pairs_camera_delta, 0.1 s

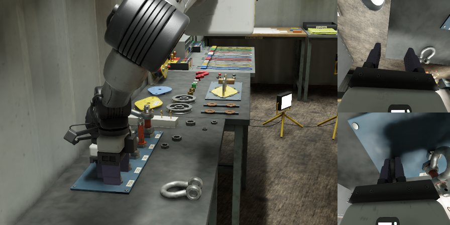R -192 182 1279, 1 95 30, 21 -30 93, 11. L -121 140 984, 1 95 31, 19 -31 93, 58. Base. Camera 597, -2 -95 -31

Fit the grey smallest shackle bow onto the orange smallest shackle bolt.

R: rotation rx=+0.1 ry=+0.0 rz=-0.1 grip=+22 | L: position x=+0 y=+0 z=+0 | base forward=+0 left=+0 turn_left=+0.0
